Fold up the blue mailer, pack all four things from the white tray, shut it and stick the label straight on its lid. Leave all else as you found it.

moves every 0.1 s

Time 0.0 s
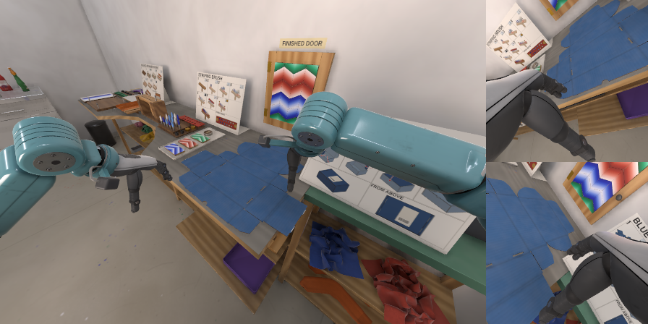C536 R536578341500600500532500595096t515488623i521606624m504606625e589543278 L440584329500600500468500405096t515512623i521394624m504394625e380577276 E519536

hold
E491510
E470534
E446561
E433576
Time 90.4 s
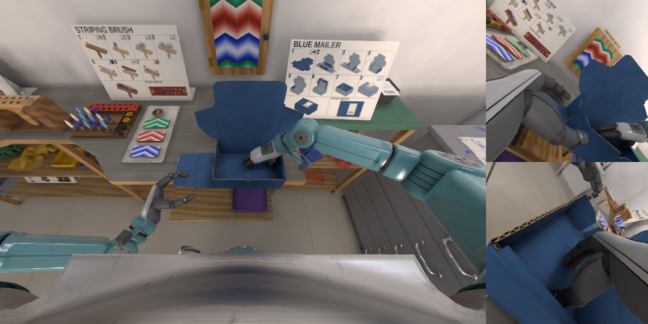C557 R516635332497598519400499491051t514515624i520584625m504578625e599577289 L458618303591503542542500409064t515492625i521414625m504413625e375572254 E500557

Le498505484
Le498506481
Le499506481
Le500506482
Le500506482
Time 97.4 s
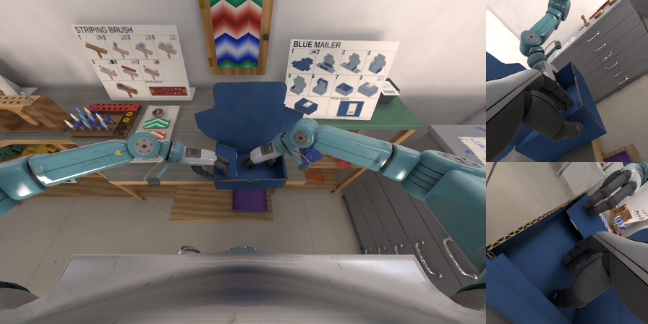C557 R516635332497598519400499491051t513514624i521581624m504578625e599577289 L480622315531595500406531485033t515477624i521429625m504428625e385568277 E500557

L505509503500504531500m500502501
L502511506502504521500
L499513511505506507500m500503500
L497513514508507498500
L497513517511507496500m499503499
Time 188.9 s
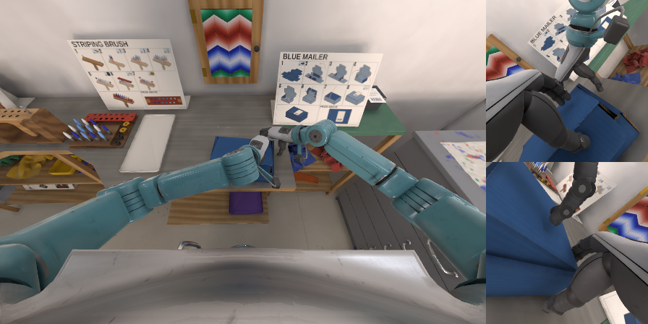C557 R528636355483598514424478561081t515499625i519596624m504594625e600589278 L515620331508597524469525408067t516498624i521416625m504416625e433597284 E500557

Ri504496501 L498508497509500497500t498483500
Ri504495501 L498508496510500497500t498483500
Ri504495501 L499507495510500497500t498483500e491505491
L499504498507500498500t498484499e493502495
Ri504495502 Lt499485499
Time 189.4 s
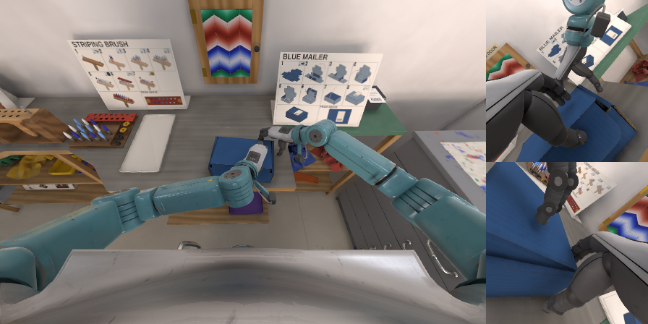C557 R529636355483598514424478561080t515499625i520595625m504594625e600589278 L515624328512592537470539413060t514491624i521416625m504416625e429601279 E500557

L500501503
hold
Ri504494501 L500500503t500490500i500498500m500498500
Ri504493501 L499499498498501501500t500497501i500492500m500492500
L499498494494501502500t500505502i500487500m500487500
L500495497487501504500t500512502i500485500m500484500
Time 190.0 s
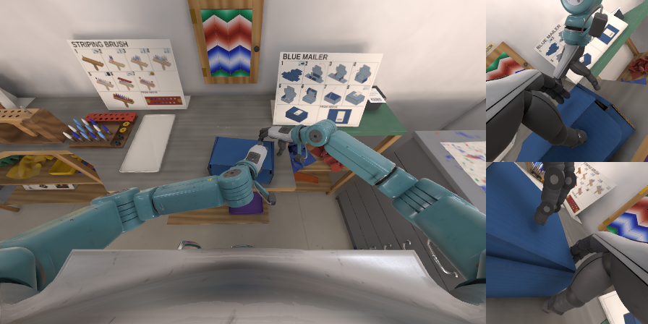C557 R528636355483598514424478561079t515499625i523592626m504594625e600590278 L515624326511594532469534411069t514492625i521408626m504409626e430601279 E500557

L502493501480500507500t500513500m500489500
Ri501499500 L502491500479500508500t501511498
L502490496484501506500t501508498
Ri500502499 L500494489496500501500
L499498484508500497500e492505493
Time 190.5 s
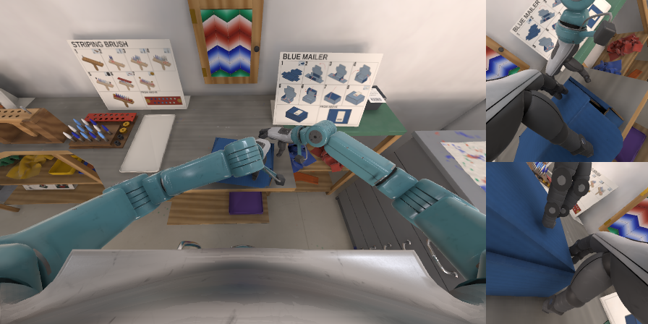C557 R528636354483598514423478560078t515499625i525590626m504594625e600590278 L515620323502600506467507406095t515507624i521398626m504398626e437597285 E500557

Ri498503499 L498501481512500496500e487508489
Ri497503500 L498502481512500496500e488510487
L498506484516500494500e485512483
L498508489518500493500e483511481
L499509496515500494500e487507486
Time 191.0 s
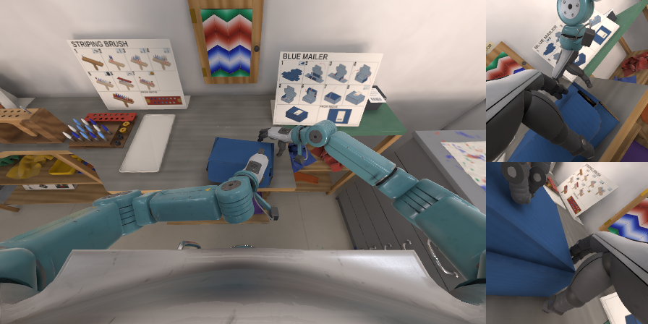C557 R528636354483598514423478560080t515499625i522594626m504594625e600590278 L514622315512594533469535412096t515508624i521398626m504398626e429602277 E500557

L500510502511500496500
L501507504
hold
L500500500500500500500
hold
hold
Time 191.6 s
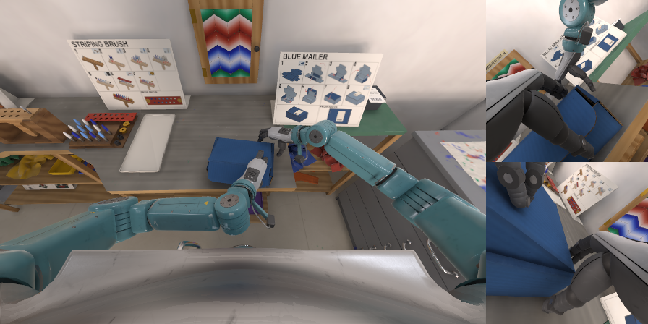C557 R528636354483597514423478560080t515499625i522594626m504594625e600589278 L514624317515589542471545416096t515509624i521398626m504398626e427603274 E500557

R500500497500502500500 L498500501501502500500
R500500494500504500500 L496499503503503499500
L496497507504502499500
R500500499500501500500 L499495511503499499500
L500494514500496500500
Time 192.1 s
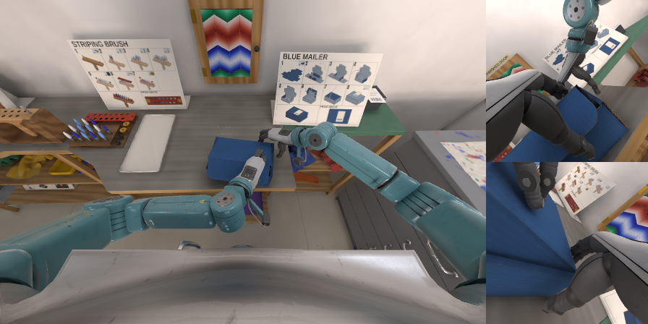C557 R528636353483597515425478563080t515499625i521594626m504594625e601590276 L513623319517587546469549418096t516510624i521398626m504398626e424602275 E500557

L500494515498494501500
L500495517495493502500t499498501
L501497519491493502500t499497501
L501500520489493503500t499496501e516492514
L500502519488493503500t499495501
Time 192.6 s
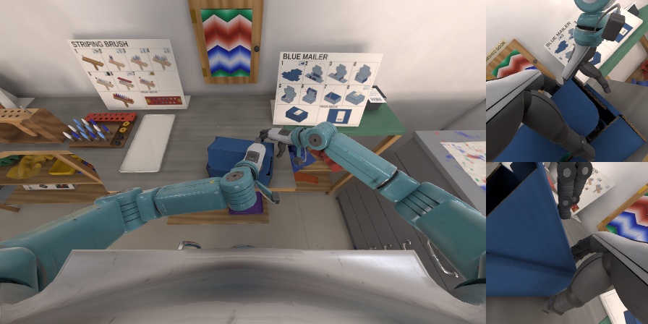C557 R528636353483598515425478563080t515499625i521595625m504594625e600590276 L513621328509593536479537410096t515511623i521398625m504398626e432600280 E500557

Ri500499500 L500502516488495503500t499495501
L500502514488496503500t499494501
L499501512486496503500i499501500
Ri501499500 L499498510483496503500t499494501
L499497507484498503500t500494501m500502500
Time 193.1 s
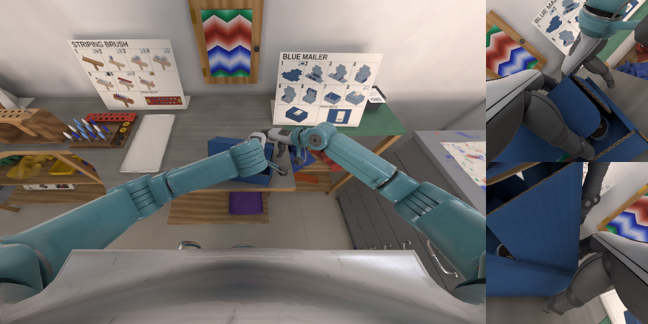C557 R528636353483598514425478563080t515499625i520595625m504594625e600590277 L513621334502599513485513402096t515510623i521395624m504395625e440596286 E500557

L499499504486499502500t500493501i499504501m500503500
L499501503487500502500t500494501m500504501
Ri502499500 L499502503488500503500i499506502m499506502
L499504501491500502500
Ri502498500 L498506500i500508503m500508502
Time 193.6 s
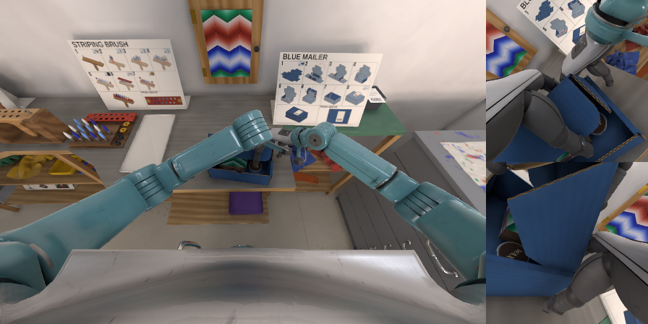C557 R528636353483598514426478563080t515499625i521595625m504594625e600590277 L513618336500600497485497401096t515507624i521394624m504394624e444592289 E500557

L498507499i500509503m500508502
Lm500509502
Ri501499501 Lt500497501i500509503m500509502
R499500499 Li500509503m500509502
Lt500490503i500507502m500506501
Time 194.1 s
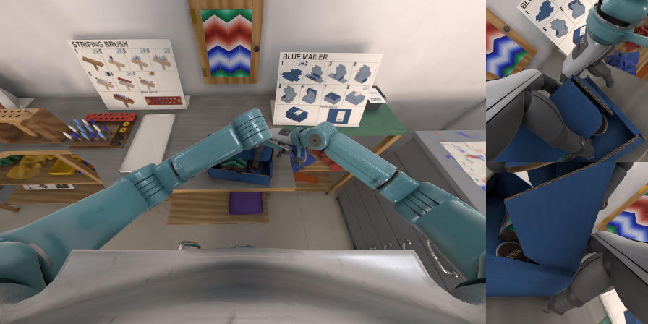C557 R528636353483598514426478563080t515499625i521594625m504594625e600590277 L513618336500600497485497401096t515509623i521396625m504396625e444592289 E500557

L498508496t500486503i500504501m500502501
L499508495497501501500t500487502i500501500
L499506496
L499506496497501501500t500495500m500501500
hold
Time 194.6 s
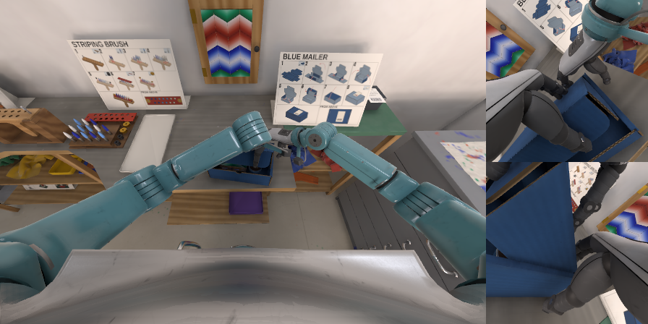C557 R528636353483597515426478563080t515499625i521594626m504594625e600590276 L513619334499600495484495401088t515502625i521399626m504398626e444593289 E500557

hold
hold
hold
L499499497508502499500
L498494495516505497500
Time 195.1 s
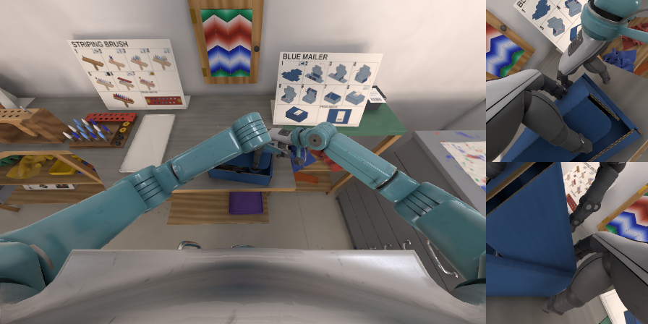C557 R528636353483597514426478563080t515499625i521594626m504594625e600590276 L513619334500600499483499401088t515503625i521401626m504399626e443594288 E500557

L499493494516505497500t500494501i501500500m500502500e480505495
L500496495513505497500t500493501i500499500
L500498496511505497500t500494501
Ri501499500 L500500496509504498500
hold
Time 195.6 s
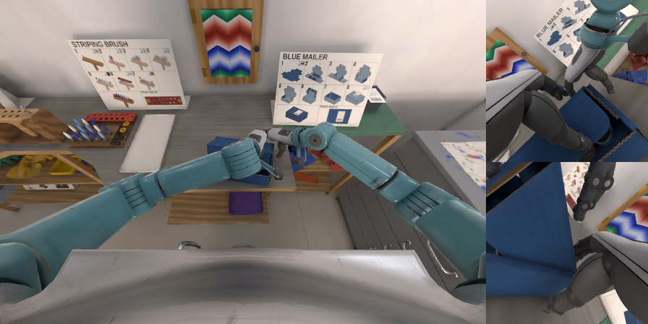C557 R528636353483597514426478563080t515499625i521594626m504594625e600590276 L513616332506598521476522405084t516501625i521403627m504400626e435596285 E500557

hold
R500500500500500500500 L500500500500500500500
R500500500 L500500500
Ri500499500
hold
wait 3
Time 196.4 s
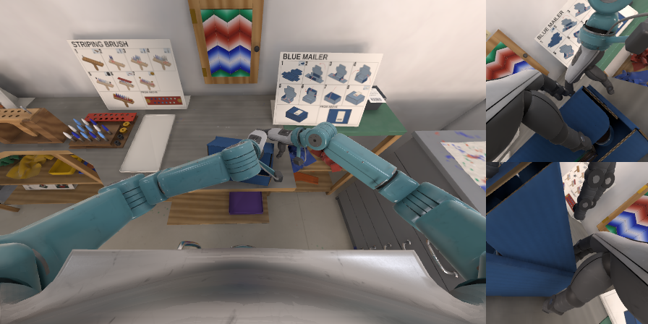C557 R528636353483597514426478563080t515499625i521594625m504594625e600590276 L513616332506597523475524406084t516500625i521402627m504400626e435596285 E500557

L501501499502501499500
L501502498505502498500
L500503497508503498500
L500503496509504497500t500496500
L500503495510504497500
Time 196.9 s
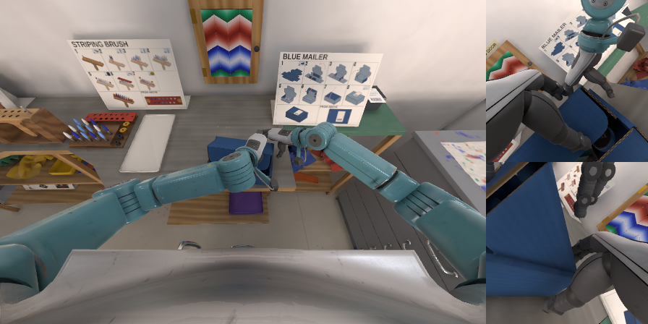C557 R528636353483597514426478563080t515499625i521594625m504594625e600590276 L514617331511594533472535411083t515499625i521402627m504401626e431598283 E500557

L499504494510505497500
L500506497505505498500t500496500m500501500
L501507500498504500500i500501500
L501508501496504502500
L501508500498503501500t500496500i500501500m500502500
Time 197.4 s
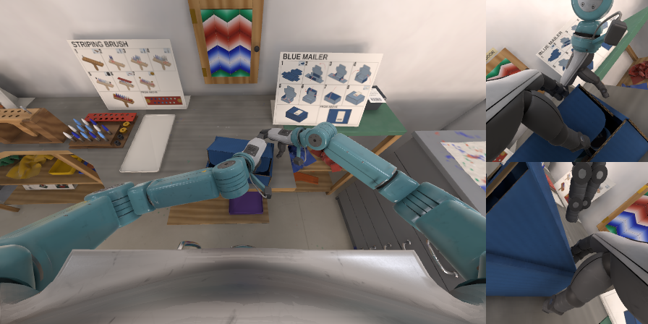C557 R528636353483597514426478563080t515499625i521594625m504594625e600590276 L514619330514593535465538414080t515498625i521404627m504401626e427598281 E500557

L500509498i500501500
L499509497501501499500t500495501m500502500
Ri501500500 L500508497502500499500i500502500m500502500
L500507497503500499500t500496500
L500504498t500496500
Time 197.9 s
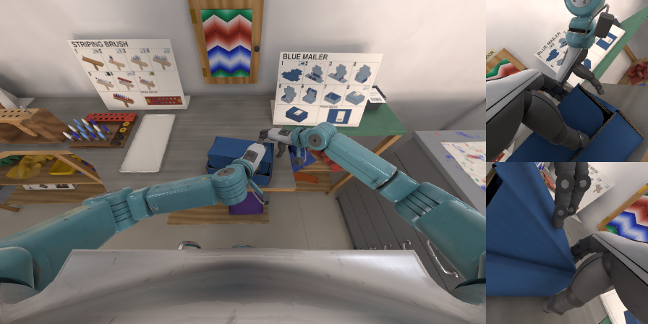C557 R528636353483597514426478563080t515499625i521594625m504594625e600590276 L514623328515592537465540415076t515495625i521406627m504404626e426600278 E500557

L500502499
L500501500m500501500
Lt501497500i500501500
hold
Lt501497500m500501500
L500501501t501496500i500502500
L501502504497500501500m500501500e502495507
L502502506494500503500m500501500
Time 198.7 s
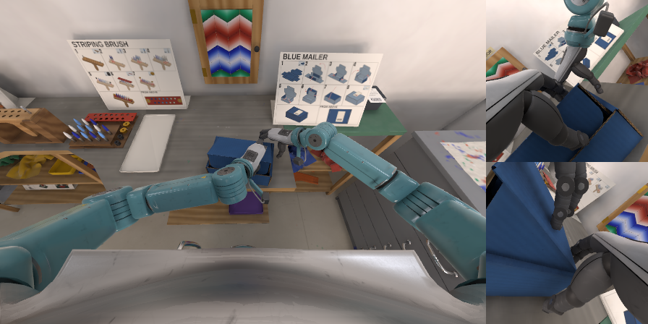C557 R528636353483597515426478563080t515499625i521594625m504594625e600590277 L514624329515593534464537414074t515495625i521406626m504406626e426600279 E500557

L503503506492500504500t500495500
L502503504492500503500i500502500m500501500
L501504503492500503500
Ri500499501 L501505503493500503500i501503500
hold
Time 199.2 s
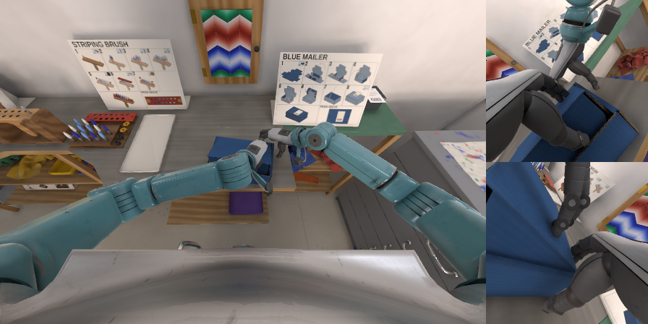C557 R528636353483597515426478563080t515499625i521595625m504594625e600590277 L515624330510597524463526411074t515495625i521406626m504406625e429597283 E500557

L500504501497500502500
Ri501498500 L500504501
hold
Ri501498500 L500503500499500500500t499496500i500501500
Ri501498500 L499503496501500500500t500499500
L498503492502500500500t500501500i500499500m500499500
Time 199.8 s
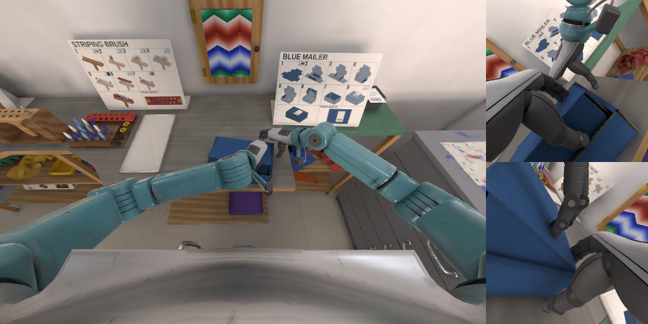C557 R528636353483597514426478563080t515499625i521594625m504594625e600590276 L514624329510597524463526411075t516495625i521405625m504406625e429597283 E500557

Ri501498500 L497503489502500499500t500501500i500499500m500499500
L497503489t500502500i500499500m500498500
Ri500501500 L498504490
L498506491498500501500i500500501
L499507491496500502500t500501500i500502501
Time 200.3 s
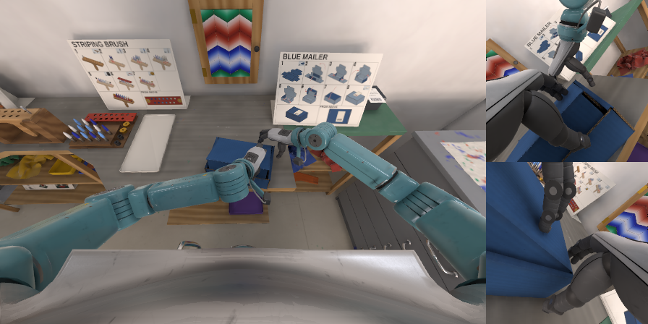C557 R528636352483597514425478563079t515499625i522593625m504594625e600590276 L513626324511596526463528411082t516498625i521401625m504402625e427600279 E500557

L499507492
L500508493i500504501m500503500
L500509495
L500509497
L499509497i500503500
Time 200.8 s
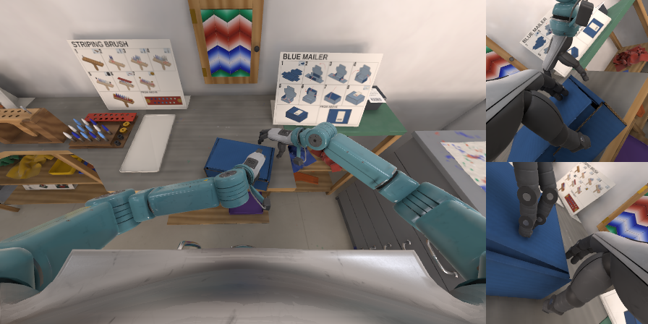C557 R528636353483597515426478563080t515499625i522594625m504594625e600590276 L513629321510597524463526411081t516498625i521402626m504402625e427601278 E500557

L499508497m501503500
L500507498500501500500i500503500
L500505499m501504501e498499501
Lm501505501e499499502
hold
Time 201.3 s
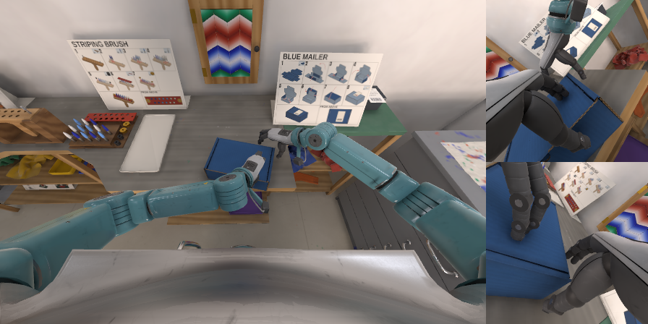C557 R528636353483597514425478563080t515499625i522594625m504594625e600590276 L513631321510596525462527411080t516498625i521405626m504402625e426601277 E500557

Lm500505501
Li500501501
Li500500501
R500499501t500501500i499497500m500497501
R501496505t500507500i499492500m500491501 L500503500m500506501
R503491509t500510500i500488500m500488500 L500504500
R507481507t500510500i500489500m500488500 Li501499499m501506500
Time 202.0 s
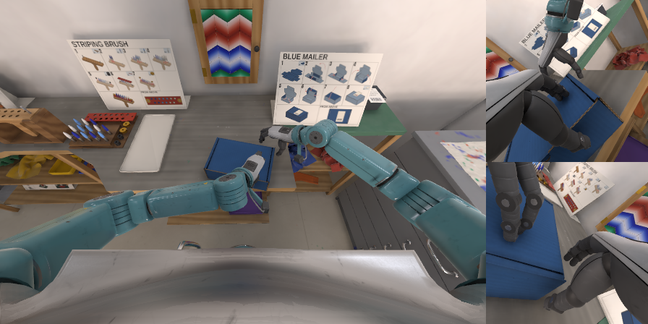C557 R529634355483597515425478563067t515505625i521586625m504586626e600589278 L513631321511596525462527411080t516498625i521405627m504402626e426601277 E500557

R511471502t500510500i500489500m500488500
R514464499t500509500i500488500m500488500
R517461496t500509500i500490500m500495500 L500504500i500498499
R524459489500502498500t500509500i500494500m500494500 L500504503i500499500
R531458481500504496500t500501499m500498499 L501503506
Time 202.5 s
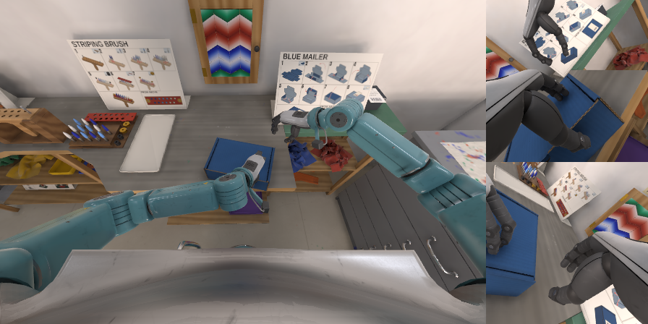C557 R537615353484598515426478564038t515519625i521571626m504573626e610581277 L513631321511596525462527412080t516498625i521403625m505404625e426601277 E500557

R535458477501506496500t500510498i500491498m500493498 L501503508i500501500
R537459476501506496500t500503500i500499500m500499500 L500504509i500503500
R537459475500505495500t500506499i500496499m500499500 L500505510m499499502
R537459475500505495500t501513497i500494498m500496499 L500505511i500502500m499497502
R537459475500506495500t500501500i500501500m499500500 L500505511m499495502
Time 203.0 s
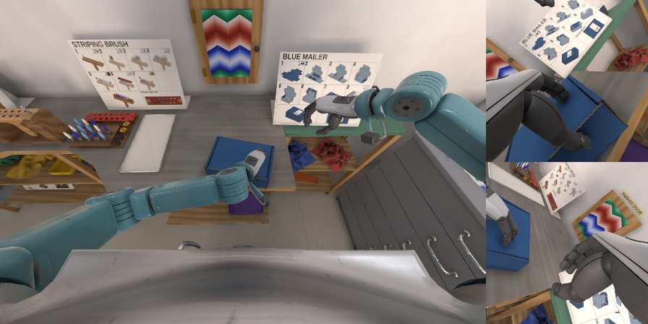C557 R557592340495598519431483571024t516527623i521564624m504568625e626566265 L513631325511596525462527412077t516499624i521406626m505409625e427600279 E500557

R535461477500506495500t499497501i500505501m500502501 L500505510t499499500m499495501
R522476486t499493502m500503501 L500505510m499494501
R507492496 L500504510m499495501
L500504507
R500500501
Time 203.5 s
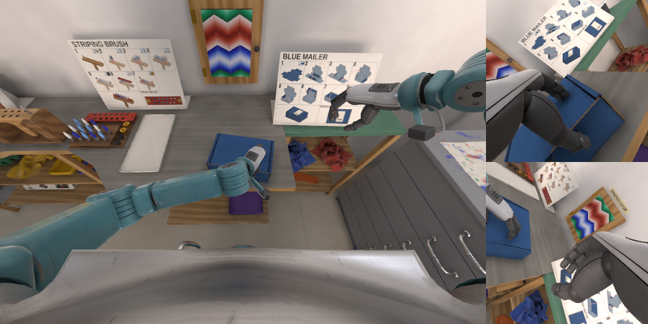C557 R567581333500598519435485574030t515525624i521569625m504569625e632556257 L514631329511596525462527411080t515498624i521406626m504401626e428599280 E500557

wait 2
Li499500500m500501500
hold
R501501501 Lm500502500
R501501502 Li500501500
Lm500503500
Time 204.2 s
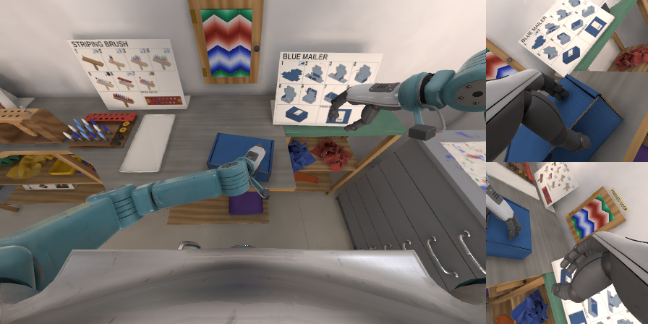C557 R567582333500598519435486574030t515524624i521569625m504569625e632556257 L514631329511596525462527411080t515498624i521406626m504401625e428599280 E500557

hold
L499503501
Li500501501m500504501
L499497500t500495500i500505500m500506500
L499486498t500489500i500511500m500512500e500494506
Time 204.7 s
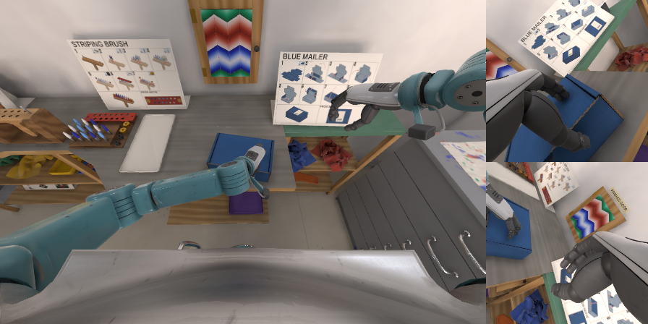C557 R567582333500598519435486574030t515524624i521569625m504569625e632556257 L514630329510597524462526411074t515496624i521409626m504405625e427599280 E500557

L498477498t500488500i500509500m500512500e499492509
L497474498t500489500i500510500m500512500e499493508
L484477501t500491500i500510500m500512500e487492505
L464481507t500498500i500505500m500511500e467488501
L448484511t500498500i500505500m500505500e453484496
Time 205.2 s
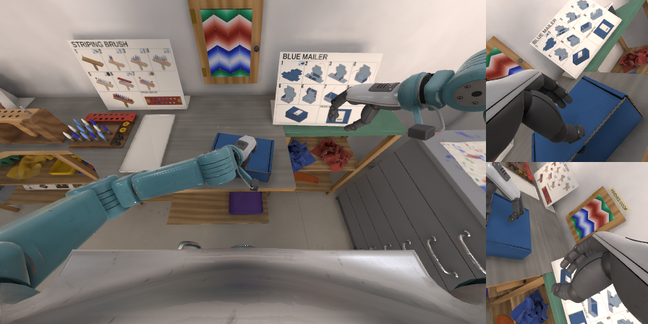C557 R567582333500598519435486574030t515524624i521569625m504569625e632556257 L506619330510597524462526411045t515483625i521423626m504422625e420594283 E500557

L443485512t500501500m500500499e447481491
L442486512t500494499i500507499m500501499e447477487
L442485512t500499500i500501500m500502500e449472484
L444482510500501501500t500496499i500502499m500501500e451467483
L446476505500504503500t500501500i500498500m500501501
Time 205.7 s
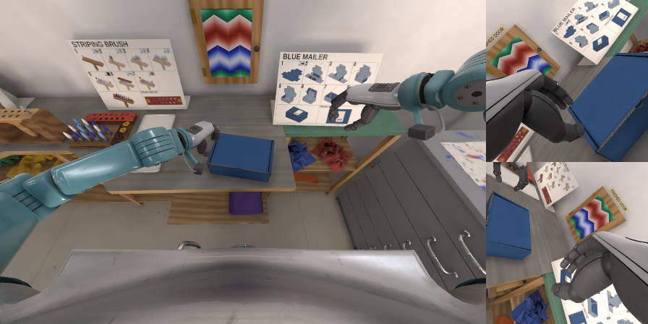C557 R567582333500598519435486574030t515524624i521569625m504569625e632556257 L472609336510597524461526412039t515480624i521428625m504425625e393581276 E500557

L449471500499507504500
L450467497498508505500
L451465495498509506500
L452464494499510506500
L452464494499510506500
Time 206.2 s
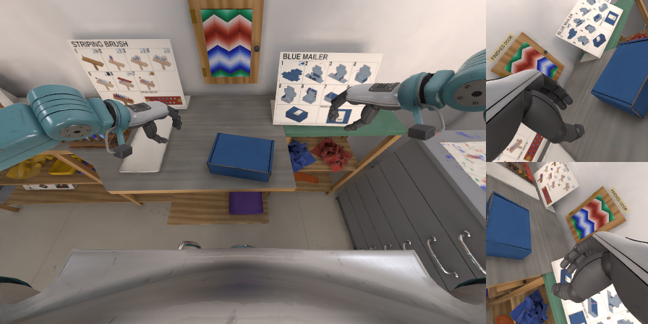C557 R567582333500598519435486574030t515524624i521569625m504569625e632556257 L445591333503598521444520419040t515481624i521426625m504426626e373557262 E500557

L451463494498510506500
L462471496498507505500
L482487498499503502500
L496498500
hold
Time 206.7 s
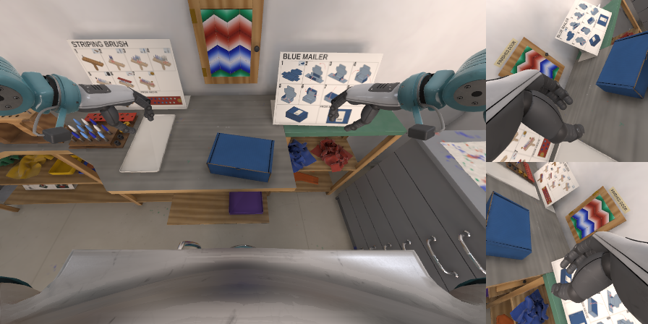C557 R567582333500598519435486574030t515524624i521569625m504569625e632556257 L432581331500598520437515424040t515481624i521426625m504426626e368547251 E500557

hold
B500498500
B500491500
B501480500
B502469501
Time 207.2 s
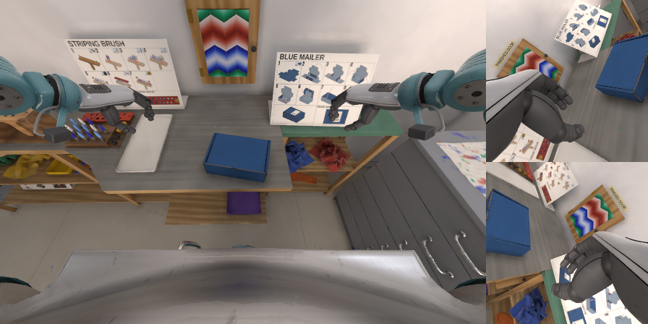C557 R567582333500598519435486574030t515524624i521569625m504569625e631556257 L432582332500598520437515424040t515481624i521426625m504426626e367547252 E500557

B502460501
B503453501
B503446501
B503440501
B503437501
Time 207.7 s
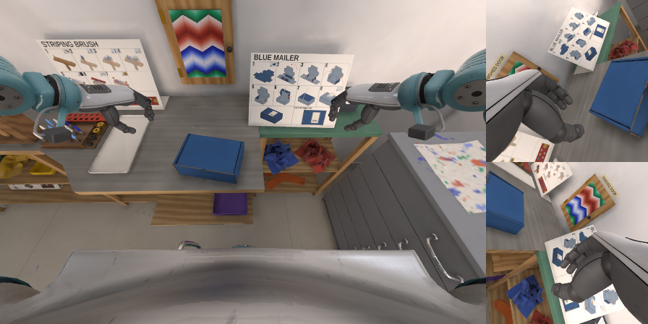C557 R567582333500598519435486574030t515524624i521569625m504569625e629556257 L432582332500598520437515424040t515481624i521426625m504426626e364547252 E500557

B504435502
B504434502
B503436501
B503439501
B503443501
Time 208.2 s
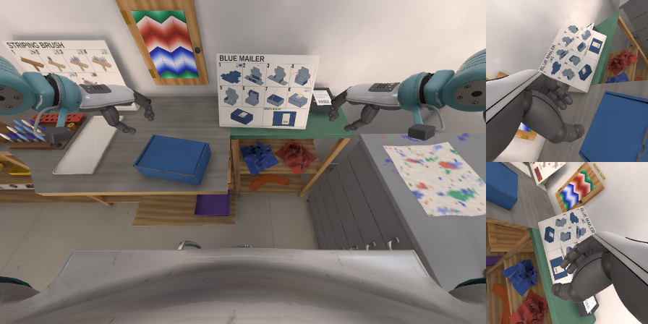C557 R567582333500598519435486574030t515524624i521569625m504569625e632556257 L432581332500598520437515424040t515481624i521426625m504426626e367547252 E500557

B503449501
B502456501
B502464501
B501474501
B501484500
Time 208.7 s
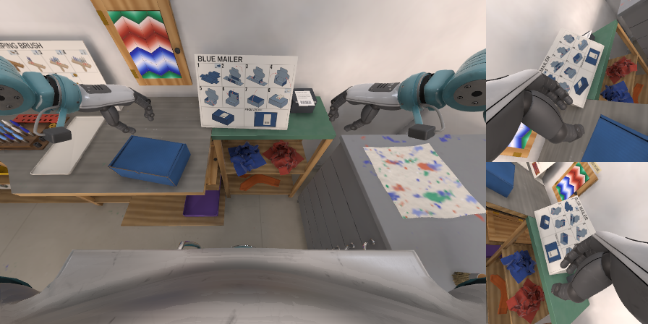C557 R567582333500598519435485574030t515524624i521569625m504569625e631556257 L432581331500598519437515424040t515481624i521426625m504426626e366547252 E500557

hold
hold
hold
hold
hold
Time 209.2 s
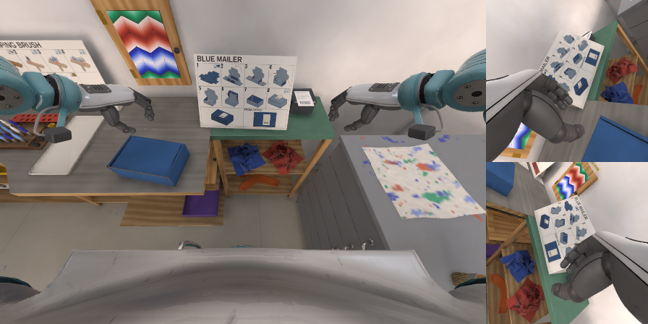C557 R567582333500598519435486574030t515524624i521569625m504569625e632556257 L432581332500598520437515424040t515481624i521426625m504426626e368547252 E500557

hold
R499505500e500506501 L500505500e500506501
R500512500e500514501 L500512500e500515501
R500520501e500521502 L500520501e500523502
R500525501e500524502 L500525501e500526502
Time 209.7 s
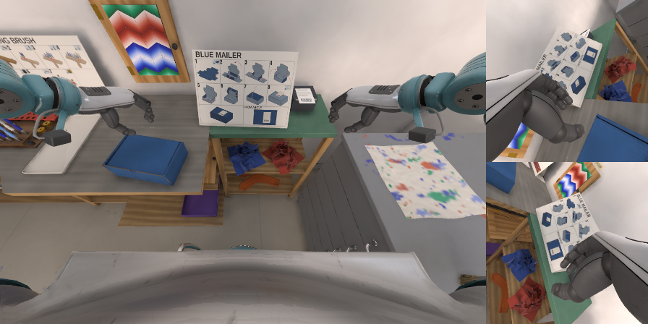C557 R567582332500598519435486574030t515524624i521569625m504569625e632555256 L432582330500598519437515424040t515481624i521426625m504426626e368546250 E500557

R500529500499500500500e501525501 L500529501e499527501
R500527500e501523501 L500526500e499524501
R500523500e501521501 L500523500e499522501
R500520500e502519501 L500521500e499520501
R500520500e502519501 L500521500e499519501
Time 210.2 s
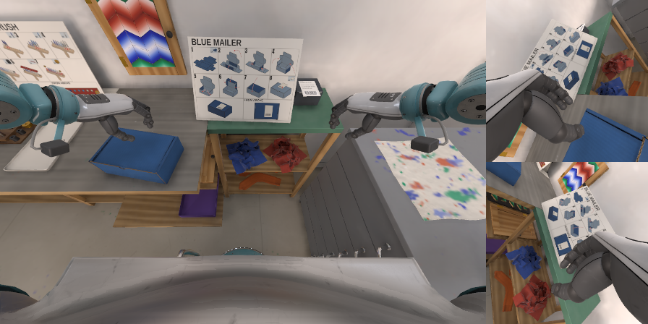C557 R567584328500598518435486574030t515524624i521569625m504569625e633557253 L432584327500598520437515424040t515481624i521426625m504426626e367548247 E500557

R500520500e502519500 L500520499e499519501
R500516499e502517501 L500515499e499517501
R500508499501500500500e502512501 Le499512501
R500501500
hold
